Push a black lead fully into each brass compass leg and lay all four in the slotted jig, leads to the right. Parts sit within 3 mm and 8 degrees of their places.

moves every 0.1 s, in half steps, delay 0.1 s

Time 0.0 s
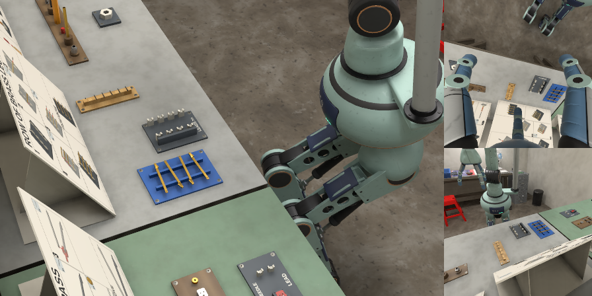C545 R502734627500600499518499402142t500418647i571541647m429541647e587656619

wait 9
Rt500501500i499500500m501500500
R499502496500498500500t500512500i490494500m510494500
R498506488502496499500
R499512480502494499500t500510499i491495499m509495499
R499518473500492500500t500507499i491495499m509495499
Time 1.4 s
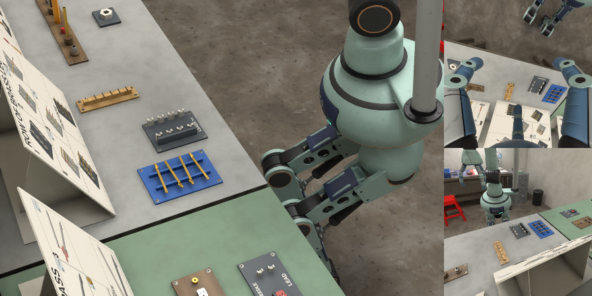C545 R502735625500600500520500402126t500429647i561535647m439535647e586656620

R498522466498490501500t500506500i490495500m510495500
R497524458500488500500t500505500i490494500m510494500
R498528450500486500500t500506500i489494500m511494500
R497534446498484501500t500507500i490494500m510494500
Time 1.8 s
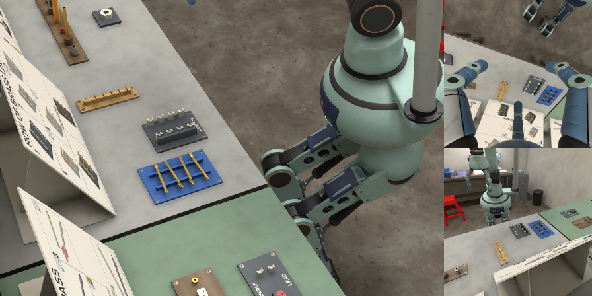C545 R501740617500600500528500404104t500437647i550529647m450529647e585656620

R497534446498484501500t500508500i490494500m510494500
R499534444500484500500t500508500i490494496m510494496
R497534443500482500500t500509500i490494492m510494492
R496532444498482501500t500509500i488493487m512493487
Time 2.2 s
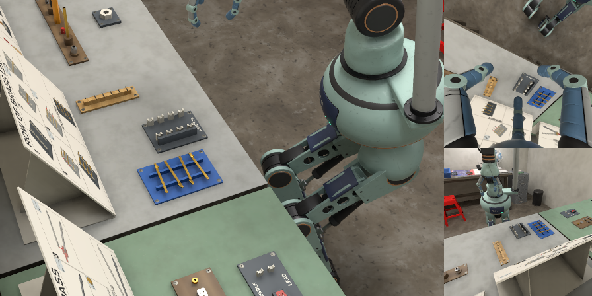C545 R501747605500600501540501408077t500446646i537522645m463522645e582657620

R497534443497484500500t500510498i490494490m510494490
R497534443497484500500t500512493i490494494m510494494
R496534444498484501500t500512490i491495498m509495498
R497534446498484501500t500512488i489493499m511493499
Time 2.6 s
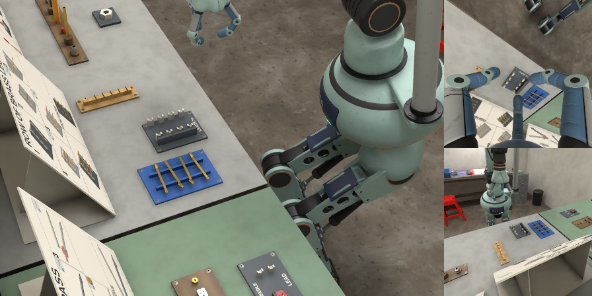C545 R500755592500600500551500414048t500460642i524514633m476514633e576658619

R499534444500484500500t500510492i495497499m505497499
R497534443500482500500t500508496i495497500m505497500
R496534444497482500500t500506499i497498500m503498500
R497534446497484500500t500505500
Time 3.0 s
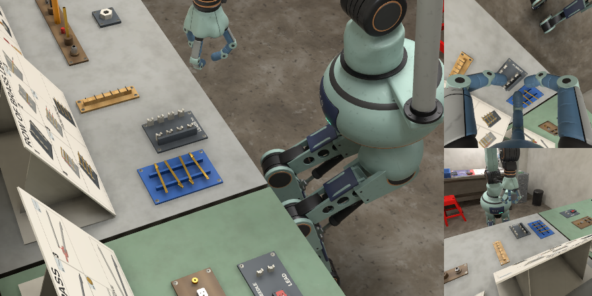C545 R499762580500600501562500421028t500473632i517509633m483509633e569660615

R497534446498484501500t500505500
R497534443500484500500t500507500i499500500
R497534443500484500500
R497534443498484501500t500505500
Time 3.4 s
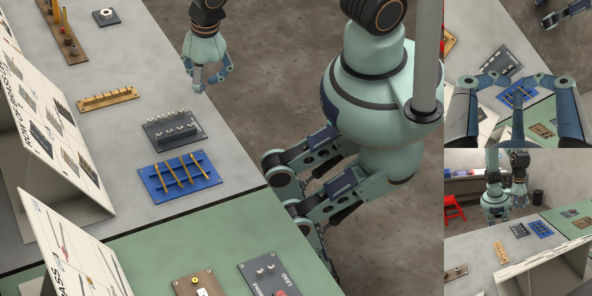C545 R498770568500600501571500430020t500480632i515508633m485508633e562663609

R496534444498482501500t500501499i496498498m504498498
R496534444498482501500t500499500i499500500m501500500
R497534446499484498500t500501500i501500500m500501500
R498532447499486498500i502501501
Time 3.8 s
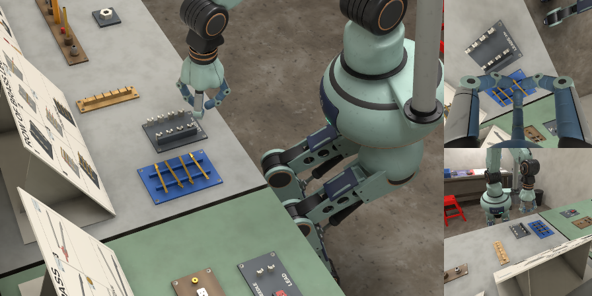C545 R498777555500600501580500439016t500482632i513508632m487507632e555668602

R498530453498488501500
R497528458498488501500m499500500
R498526466498492501500
R499524470500494500500
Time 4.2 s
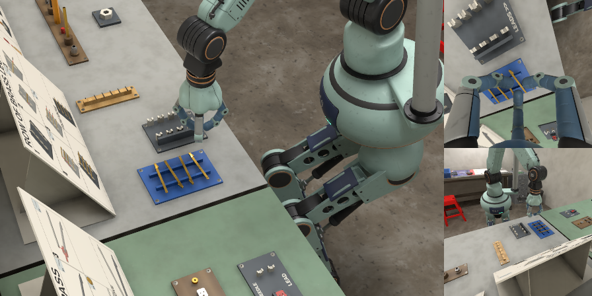C545 R497784545500600500585500447017t500484632i514508633m486508632e550673595

R498520476500496500500
R499518480
R500518484
R500516484
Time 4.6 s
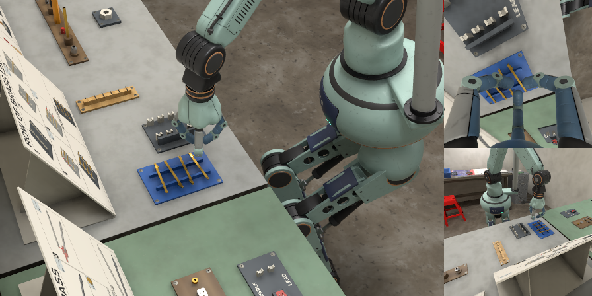C545 R497788540500600501586500449017t500484632i514508633m486508632e548676591

R499518486
R499518486
R500514487
R500514487
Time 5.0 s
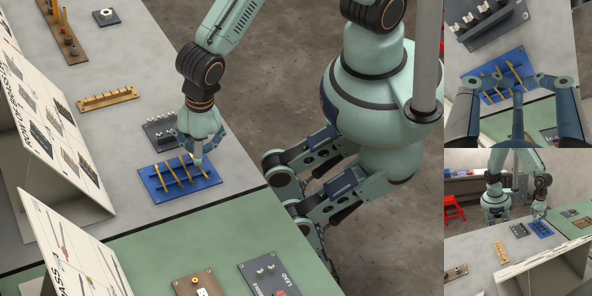C545 R497792537500600500586500449017t500484632i514508633m486508632e546679588

R500512490
R499508493
R499506496
R499504496
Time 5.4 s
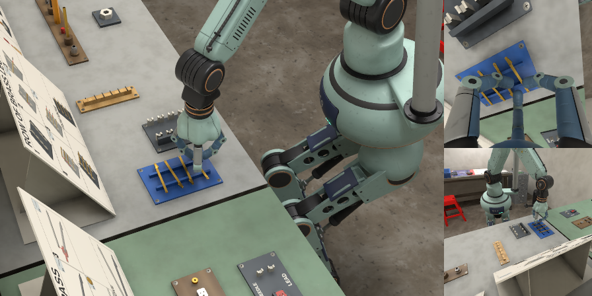C545 R496794535500600500586500449017t500484632i514508633m486508632e545681586

R500502497
hold
hold
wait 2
R500506500
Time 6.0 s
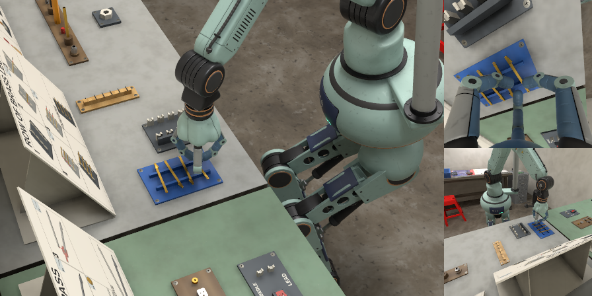C545 R496795535500600500586500449017t500484632i514508633m486508632e545681585

R500510500
R500516500
R500520500
R500520500
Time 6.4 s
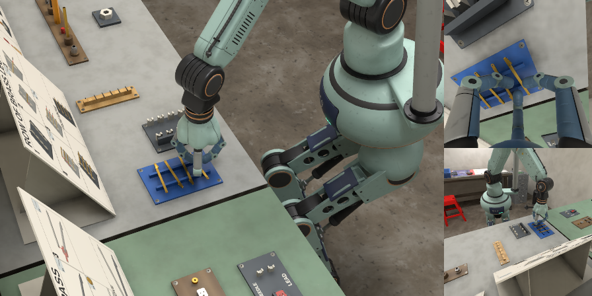C545 R496798535500600500586500449017t500484632i514508633m486508632e544682585

R500516500
R500510500
R500506500
R500506500t500505500i496497500m503498501
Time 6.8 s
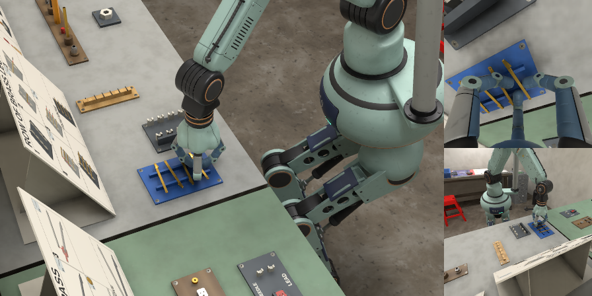C545 R496800534500600500586500449017t500484632i514508633m486508631e543683584

hold
Ri495497500
Rt500504501i495498500m502499502
Rt500504501i497499500m502499502
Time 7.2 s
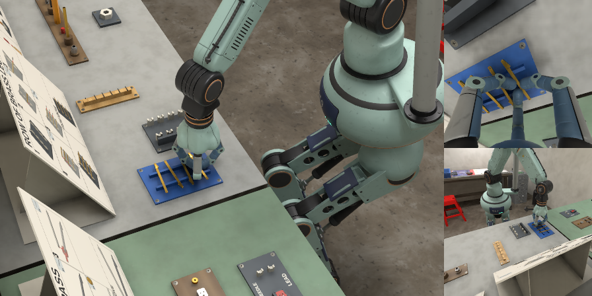C545 R496800534500600500586500449008t500489632i510506633m490506631e543684584

Rt500505500i500500499m503499502
Rt500506499m503498501
Rm504498501
hold
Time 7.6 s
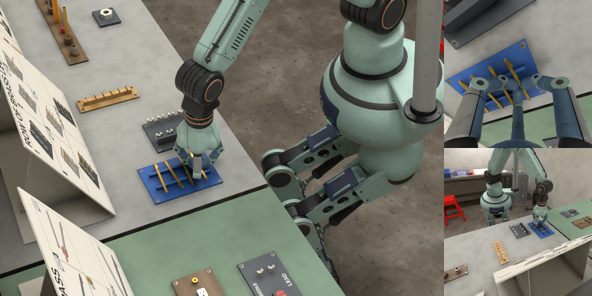C545 R496800534500600500586500449003t500493633i511507633m492504632e543684584

Rm504498501
Rt500502499m500499500
Rt500504497i496497497m503498497
Ri495496497
Rm504498497
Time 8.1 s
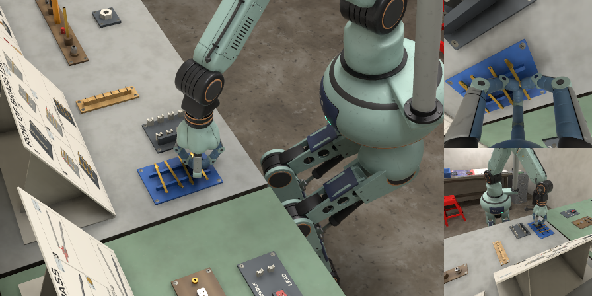C545 R496800534500600500586500449002t500494633i511507633m493504632e543684584

Ri495497497
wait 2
R501502502
R501496502
R501488502
R498478504
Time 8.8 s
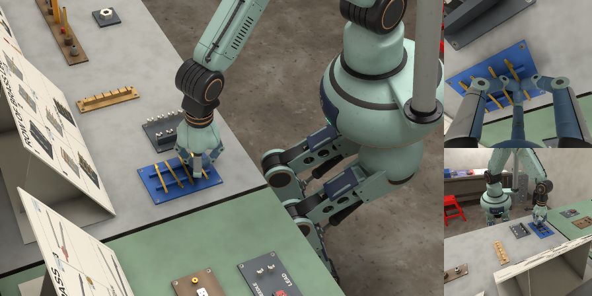C545 R496800535500600500586500449001t500494633i510506632m493504632e543683584

R495474519
R491476536
R487480557
R484488575
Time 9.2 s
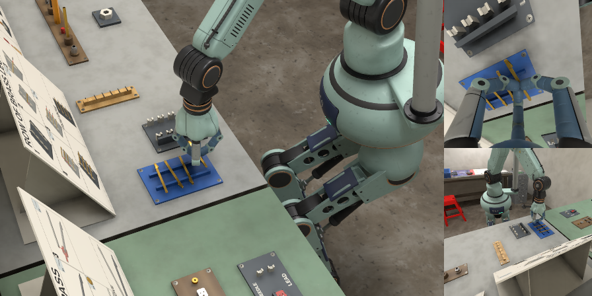C545 R495795540500600500586500449001t500495633i510506632m493504632e544680588

R479494589
R476498594
R478500593
R480502583500502500500
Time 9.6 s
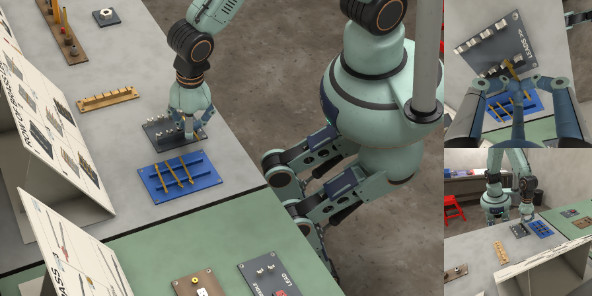C545 R490793560500600500586500449001t500495633i510506632m493504632e545676597

R483504568
R489506550
R493506529
R497506513
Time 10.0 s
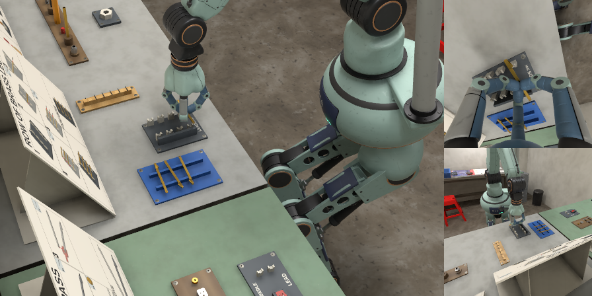C545 R487794573500600499586500448001t500495633i510506632m493504632e545674603

R500504503
hold
R500500500
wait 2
R500502500
R498506501500502500500
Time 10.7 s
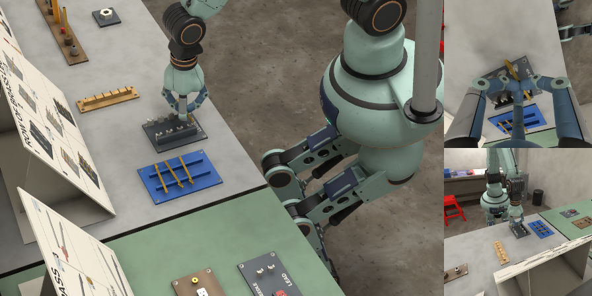C545 R487795574500600500586500448001t500495633i510506632m493504632e544674603

R497510500500504500500
R497512500
R497512500500502500500
R498510501
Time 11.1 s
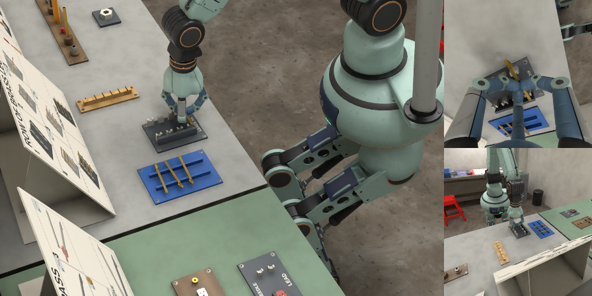C545 R487797574500600500585500447001t500495633i510506632m493504632e543675603

R500506500
R500504500
Rt500501498i498498498m502499498
Rt500496500i500499500m498501500
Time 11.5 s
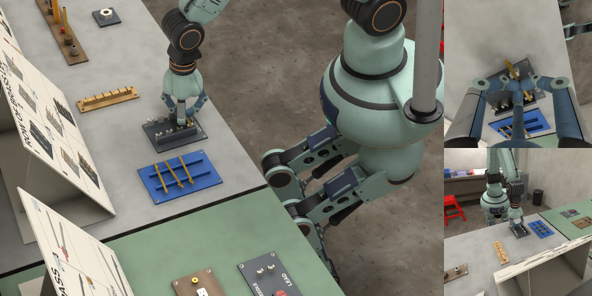C545 R486799574500600500584500446001t500494633i510506632m493504632e542676603

Rt500492500i502500501m495502501
Ri502501501
Ri502501501
hold
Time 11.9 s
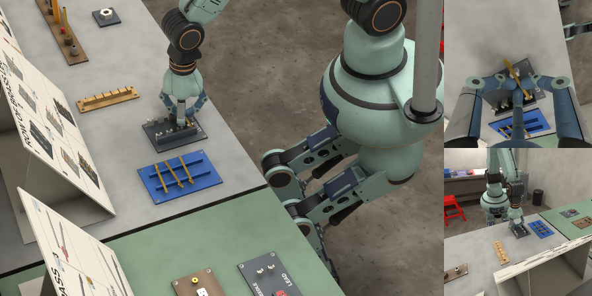C545 R486799574500600500584500446009t500488632i511506633m489506633e542676603

Rt500498501
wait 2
R500496500
R499490498
R501484492
R502480480500502500500t500498500i503502500m497502500
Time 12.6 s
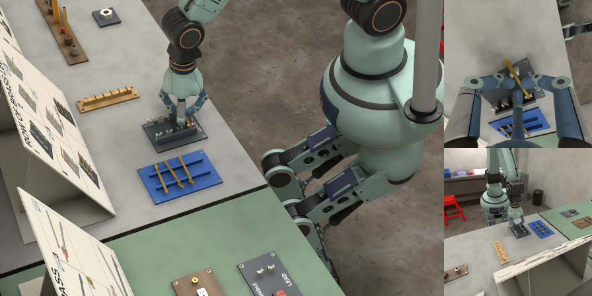C545 R486798574500600500584500446012t500486633i512507633m488506633e543675603

R501480460500504500500
R502486442500504500500i502501500
R502496423500506500500
R505500411500508500500
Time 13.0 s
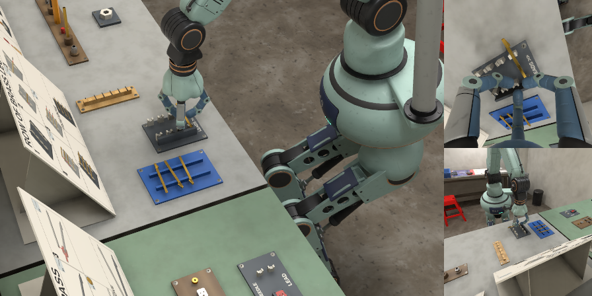C545 R487794566500600500583500444017t500484633i514508633m486508633e544675600

R506504402500508500500
R504504404500506500500
R505504414499506498500
R503502428497506500500
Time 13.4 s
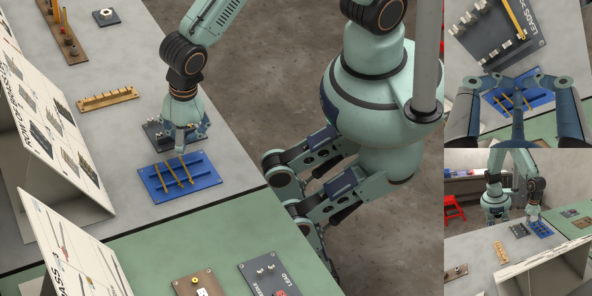C545 R488794546500600501580501440017t500484633i514508633m485508633e542681590

R502502449
R502502465498502501500
R500500484
R499500496500500500500
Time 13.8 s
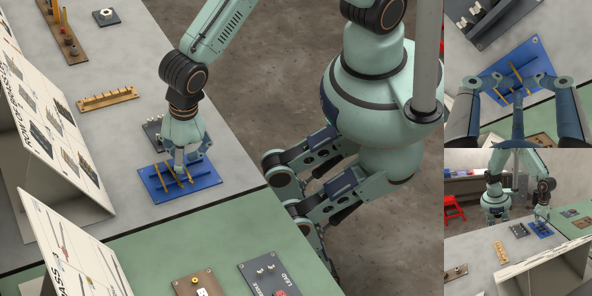C545 R488794533500600500578500437017t500484633i514508633m485508633e541685584

hold
hold
hold
R502506499
R502512499
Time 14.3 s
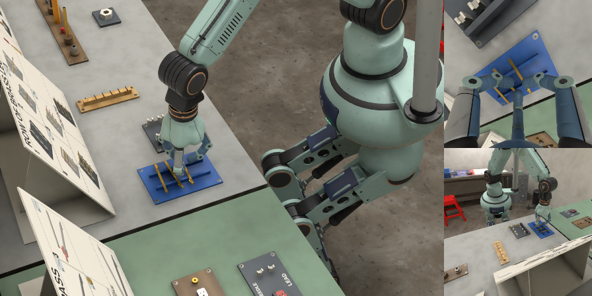C545 R488794533500600500578500437017t500484633i514508633m485508633e541685584

R503516500
R503520500
R502520499
R502518499
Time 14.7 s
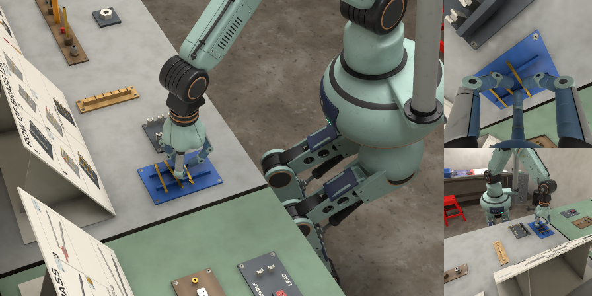C545 R489798533500600500578500437017t500484633i514508633m485508633e540687583

R500512500
R500508500
Rt500505500i495497500m504498500
hold
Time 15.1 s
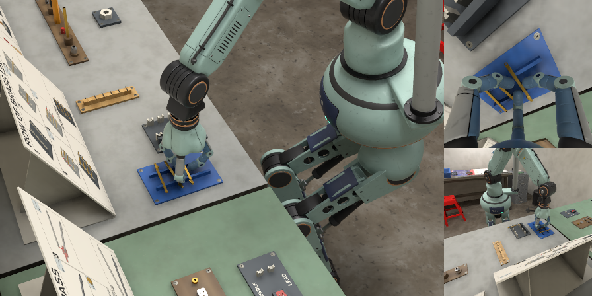C545 R489800532500600500578500437016t500484632i514508633m486508632e539687582

hold
Rt500503501i495497500m504498501
Rt500503501i500500499m504498500
Rt500504501i500500499m504498500
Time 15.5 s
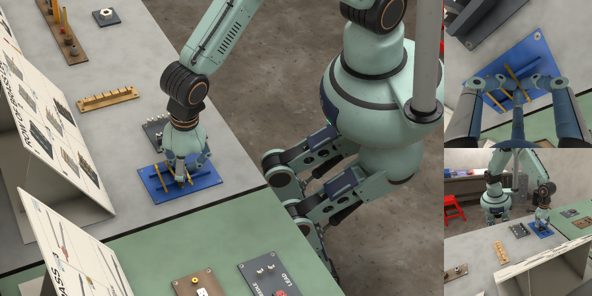C545 R489800532500600500578500437007t500490632i510506633m490506632e539688582

Rt500504501m505497500
Rt500504500
Rt500500499i498498498m501499498
Rt500502498i495497497m504498496
Rt500503497i494496496
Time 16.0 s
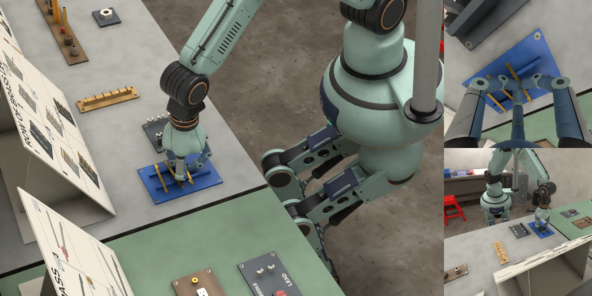C545 R489800532500600500578500437003t500493632i511507633m493504633e539688582

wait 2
R500500500
R500496500
R498486501
R500478503500504500500m504498497
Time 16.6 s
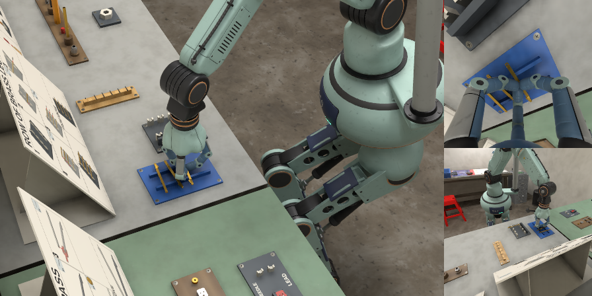C545 R489800533500600500578500437001t500493632i510506632m493504632e539687582

R499474508500518500500
R497474515500534500500
R496480524500552500500
R495488532500570500500
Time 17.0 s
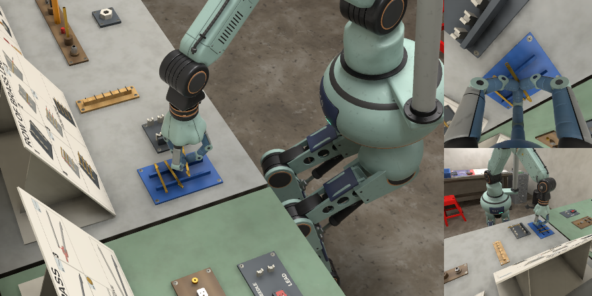C545 R489794535500600500565500424001t500493632i510506632m493504632e541685585

R493496539500582500500
R493500539500588500500
R493500539500590500500
R493498542500590500500
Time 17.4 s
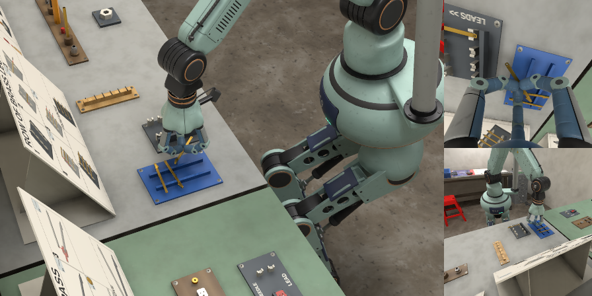C545 R487794543500600500507500400001t500493632i510506632m493504632e542682589

R493500542500590500500
R493500542500590500500
R494500541500590500500
R494500541500590500500
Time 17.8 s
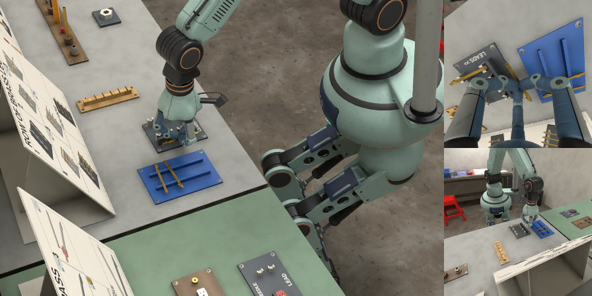C545 R486793553500600500442500418001t500493632i510506632m493504632e542679593

R494500541500590500500
R493498542501590502500
R493500542501590502500
R493500539500590500500
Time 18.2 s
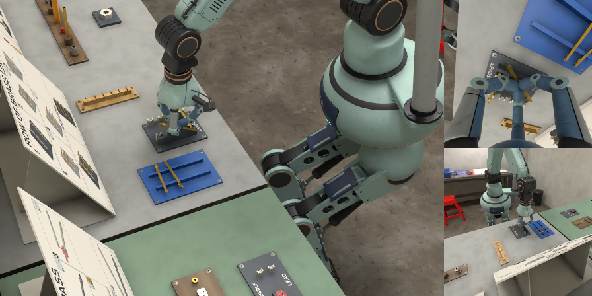C545 R484793562500600500404500473001t500493632i510506632m493504632e542677598

R493500539500586500500
R493502536500580500500
R496504529500564500500
R498506520500546500500
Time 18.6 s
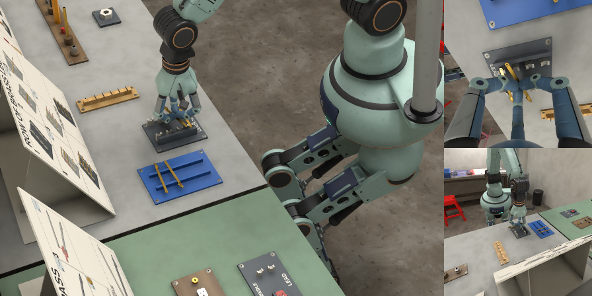C545 R483794570500600500406500535001t500493632i510506632m493504632e542676601

R499508511500528500500
R499506506500512500500
hold
hold
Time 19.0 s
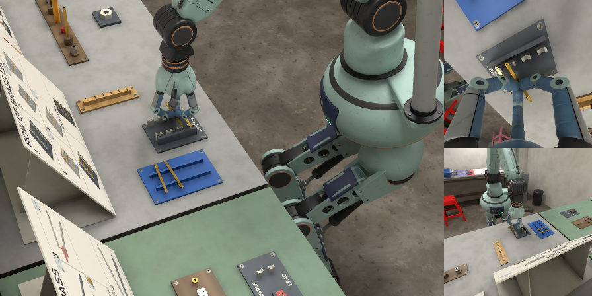C545 R483795572500600500414500552001t500493632i510506632m493504632e542676602

R500500500
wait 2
R500504500500502500500
R498506501500504500500
R498510501500504500500
R498512501500504500500
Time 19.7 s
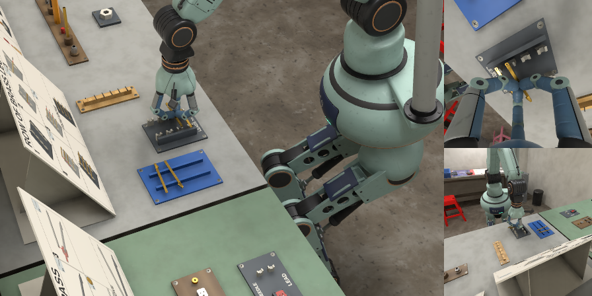C545 R483796572500600500415500553001t500493632i510506632m493504632e541677602

R498512501
R498508501
R500506500
R500506500t500502499
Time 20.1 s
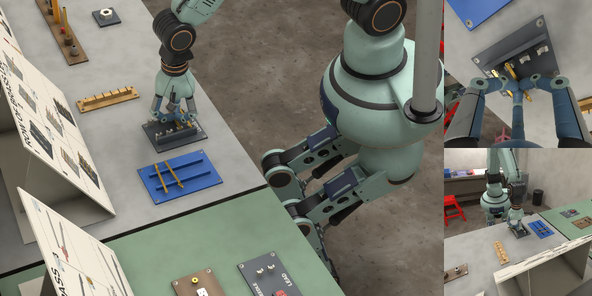C545 R482798572500600500416500554001t500493632i510506632m493504632e540678602

Rt500500499i497498498m502499498
Rt500496501i500500499m498501500
Rt500494501i502501501m495503501
Rt500494501i502502501
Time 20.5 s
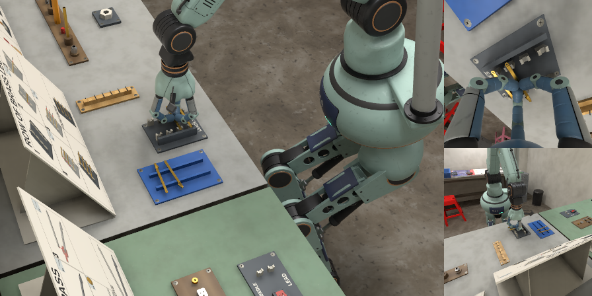C545 R482799572500600500416500554002t500492631i510505632m493503632e540678601

Ri502502501m496504501
Rm496504501
hold
R500500500m497504502
hold
